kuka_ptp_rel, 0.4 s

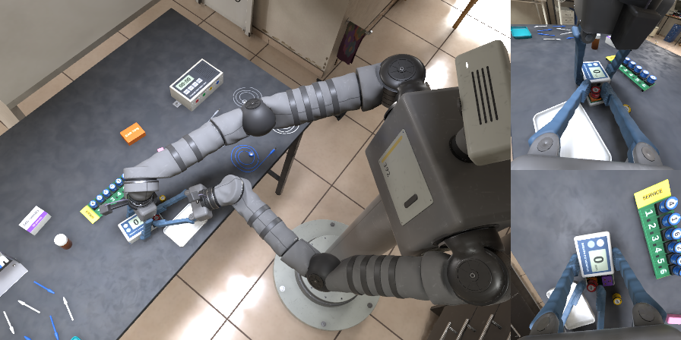R joints 72 7 -70 33 -138 84 -26, 758 -116 826, 21 11 -97, 45 -89 0, 64. L joints 40 -12 -62 60 -16 -74 -81, 699 -124 839, 93 4 -36, 5 -100 0, 22. Camera 570 298 1981, -15 -42 -90, -98 19 7

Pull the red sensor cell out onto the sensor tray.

R: PTP_REL {A1 -0.30, A2 -0.57, A3 0.13, A4 -1.25, A5 0.18, A6 -0.79, A7 -0.34}
R: GRIP(53.0)
L: PTP_REL {A1 0.07, A2 0.00, A3 0.10, A4 0.12, A5 0.15, A6 -0.08, A7 -0.18}
L: GRIP(0.0)
